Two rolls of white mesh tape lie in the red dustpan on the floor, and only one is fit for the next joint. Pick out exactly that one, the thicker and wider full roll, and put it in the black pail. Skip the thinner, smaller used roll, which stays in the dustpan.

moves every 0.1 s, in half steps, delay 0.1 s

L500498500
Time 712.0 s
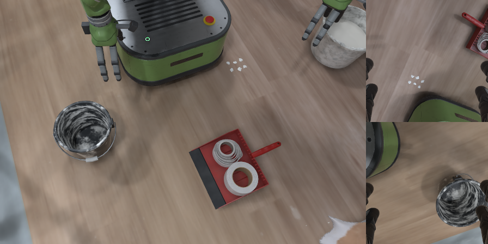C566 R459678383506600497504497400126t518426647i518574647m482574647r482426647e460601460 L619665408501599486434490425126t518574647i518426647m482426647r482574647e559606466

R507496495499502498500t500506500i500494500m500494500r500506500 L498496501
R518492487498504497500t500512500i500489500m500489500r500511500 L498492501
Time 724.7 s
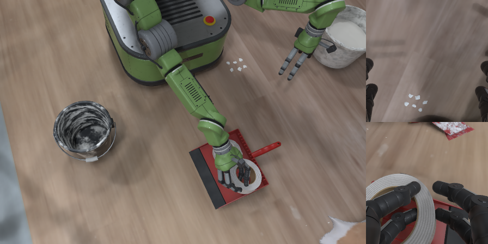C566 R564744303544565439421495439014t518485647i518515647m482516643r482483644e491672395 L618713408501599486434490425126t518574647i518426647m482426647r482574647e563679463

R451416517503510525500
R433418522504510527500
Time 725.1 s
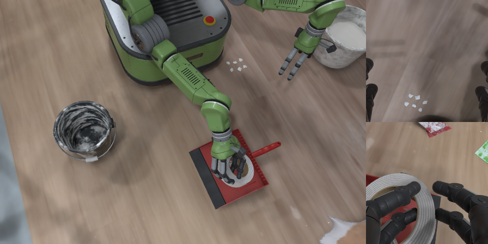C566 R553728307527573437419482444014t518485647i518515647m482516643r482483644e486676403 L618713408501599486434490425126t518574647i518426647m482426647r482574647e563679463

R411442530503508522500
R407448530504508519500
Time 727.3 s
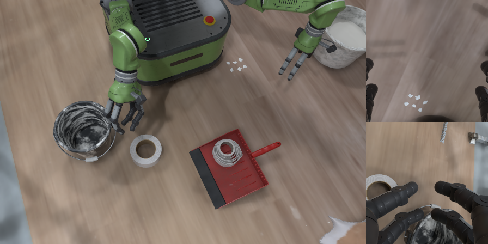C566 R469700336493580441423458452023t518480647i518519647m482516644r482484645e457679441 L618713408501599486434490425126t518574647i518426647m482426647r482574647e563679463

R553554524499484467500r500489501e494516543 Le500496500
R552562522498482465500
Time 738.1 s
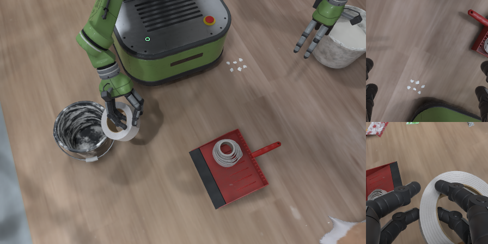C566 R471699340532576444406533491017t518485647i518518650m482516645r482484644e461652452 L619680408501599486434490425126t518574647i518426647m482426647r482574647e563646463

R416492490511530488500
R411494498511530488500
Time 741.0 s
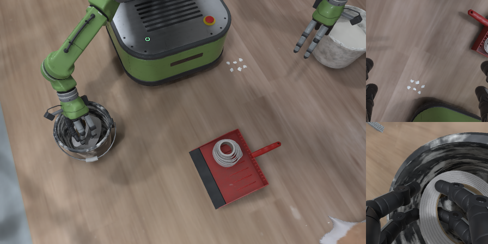C566 R431733339519581445431551551017t518485647i518518650m482516645r482484644e458656433 L619680408501599486434490425126t518574647i518426647m482426647r482574647e563646463

R499542503
R499532503
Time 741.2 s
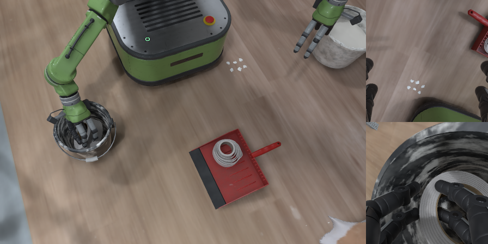C566 R431741339519581445431551551017t518485647i518518650m482516645r482484644e457656431 L619680408501599486434490425126t518574647i518426647m482426647r482574647e563646463

R498520501
R500512500
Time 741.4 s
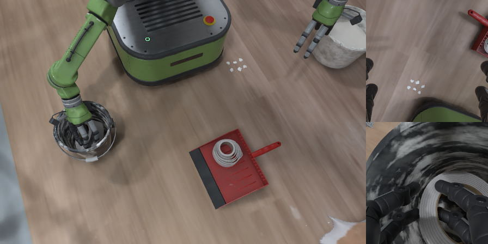C566 R431744339519581445431551551017t518485647i518518650m482516645r482484644e456657430 L619680408501599486434490425126t518574647i518426647m482426647r482574647e563646463

R500504500
R500500500
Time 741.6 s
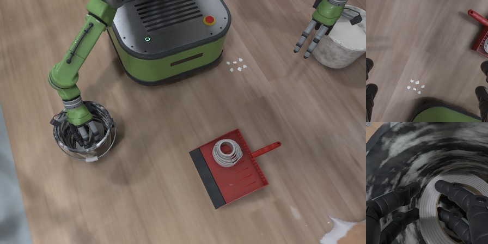C566 R431746339519581444431551551017t518485647i518518650m482516645r482484644e455657429 L619680408501599486434490425126t518574647i518426647m482426647r482574647e563646463

hold
hold
Rm500508500r500493499
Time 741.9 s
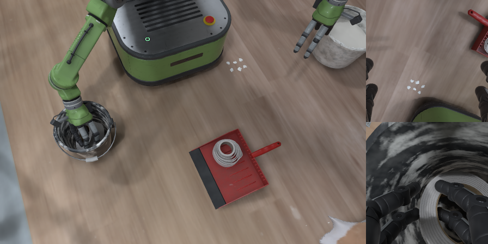C566 R431747339519581444431551551017t518485647i518518650m482516645r482484644e455657429 L619680408501599486434490425126t518574647i518426647m482426647r482574647e563646463

Rm500507498r500494498
Rm500506498
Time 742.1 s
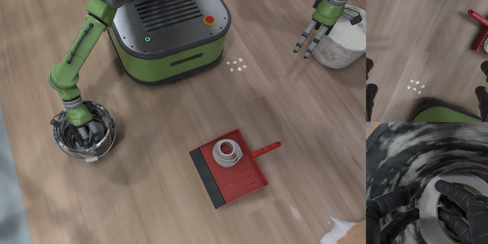C566 R431747339519581444431551551017t518485647i518518650m482517645r482484644e455657429 L619680408501599486434490425126t518574647i518426647m482426647r482574647e563646463

Rm500508499r500491500
Rm500510502r500493502
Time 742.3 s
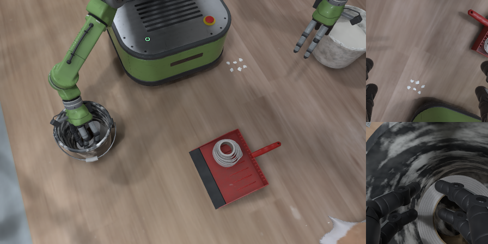C566 R431746339519581445431551551017t518485647i518518650m482522643r482479642e455657429 L619680408501599486434490425126t518574647i518426647m482426647r482574647e563646463

Rm500508503r500497503
Rm500504503r500502503
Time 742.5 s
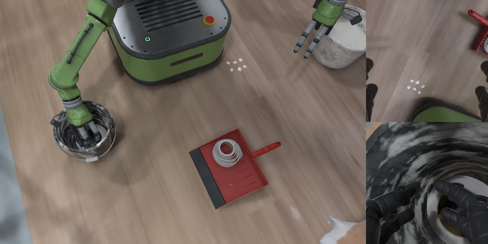C566 R431747339519581445431551551017t518485647i518518650m482525643r482476643e455657429 L619680408501599486434490425126t518574647i518426647m482426647r482574647e563646463

Rr500502502
hold
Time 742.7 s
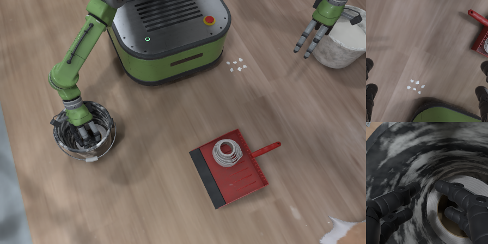C566 R431747339519581445431551551017t518485647i518518650m482531646r482474645e455657429 L619680408501599486434490425126t518574647i518426647m482426647r482574647e563646463

Rr500501501
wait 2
R499486503t500491500i500506497m500493500
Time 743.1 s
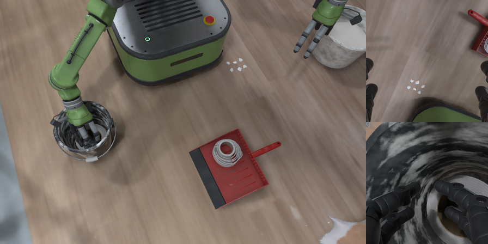C566 R431747339519581445431551551017t518485647i518518650m482531646r482475647e455657429 L619680408501599486434490425126t518574647i518426647m482426647r482574647e563646463

R498470508t500485500i500512497m500498500r500495500
R496448515t500482500i500517497m500505500r500489500
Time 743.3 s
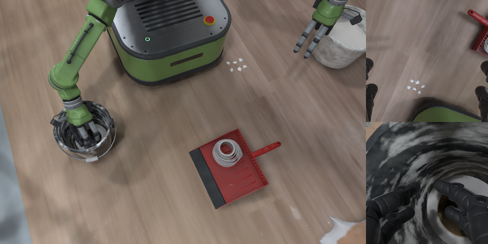C566 R431746339519581445431551551017t518485647i518518650m482531646r482476647e456657430 L619680408501599486434490425126t518574647i518426647m482426647r482574647e563646463

R494430523t500482500i500519499m500513500r500484500
R492418527t500482500i500519500m500517500r500482500
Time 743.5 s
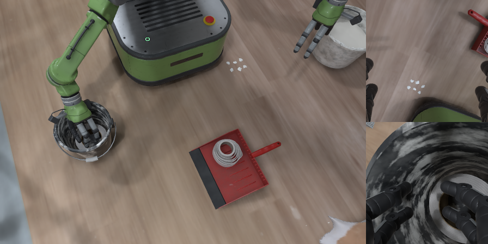C566 R431743340519581445431551552034t518474647i518525647m482528647r482473647e458656433 L619680408501599486434490425126t518574647i518426647m482426647r482574647e563646463

R492416530497496499500t500482500i500519500m500519500r500482500
R491420533493488505500t500482500i500519500m500519500r500482500e529494531
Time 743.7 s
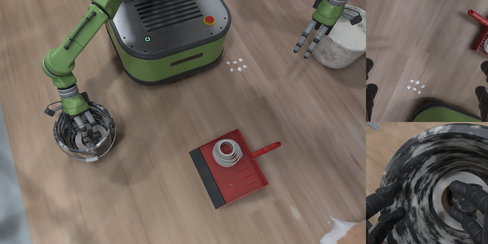C566 R430732344518581445431551552063t518460647i518539647m482539647r482461647e461655437 L619680408501599486434490425126t518574647i518426647m482426647r482574647e563646463

R491426533491480511500r500487500e528496527
R490434531487476516500r500492499e526494521
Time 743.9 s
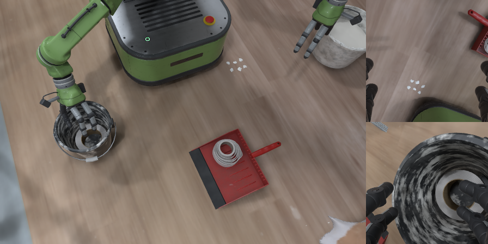C566 R429724347519580443429551548086t518449647i518550647m482550647r482450647e464654440 L619680408501599486434490425126t518574647i518426647m482426647r482574647e563646463

R490440528487474516500e522492514
R490442528486474515500e521492510
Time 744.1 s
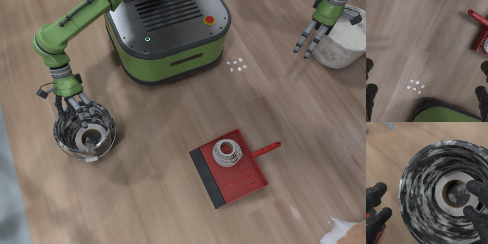C566 R428717350519579442422548540098t518443647i518557647m482557647r482443647e467654443 L619680408501599486434490425126t518574647i518426647m482426647r482574647e563646463

R489444530487476514500m500501500e522494507
R491456526491482511500e518494505
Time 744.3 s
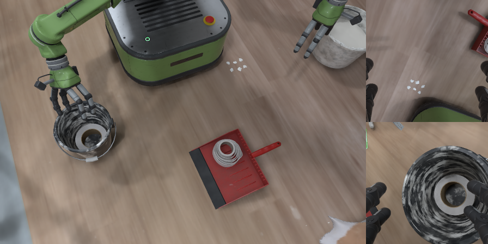C566 R427711353520577440416546530099t518442647i518557647m482557647r482442646e469653444 L619680408501599486434490425126t518574647i518426647m482426647r482574647e563646463

R495470518495490506500e511496502
R497484509e506498501
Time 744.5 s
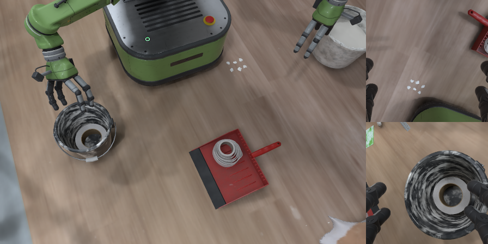C566 R426706356521576438412543523099t518442647i518558647m482558647r482442646e471652445 L619680408501599486434490425126t518574647i518426647m482426647r482574647e563646463

Re500500500
hold
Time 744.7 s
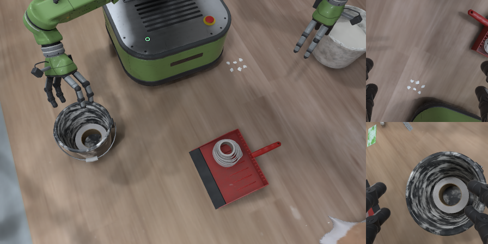C566 R426704357521575438412542521099t518442647i518558647m482558647r482442646e472652445 L619680408501599486434490425126t518574647i518426647m482426647r482574647e563646463

R500500500
hold
